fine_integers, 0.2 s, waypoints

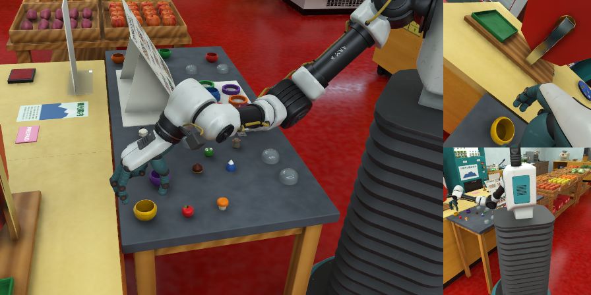R 547 -508 889, 0 0 -100, 74 -67 0, 62, tips 15 8 124, 23 85 126, 7 85 125, -10 40 66, -22 39 60. Base. Camera 1085 -47 1463, -74 -39 -55, -50 87 5
54702,-50826,88896,28679,12739,50,6205,1464,820,12440,2343,8532,12561,669,8516,12520,-992,3997,6589,-2153,3864,5983,0,0,0

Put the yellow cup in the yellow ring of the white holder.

54579,-50769,85473,28655,12856,35,6182,1467,808,12439,2340,8550,12561,666,8533,12523,-999,4084,6531,-2081,3879,5838,5,3,6
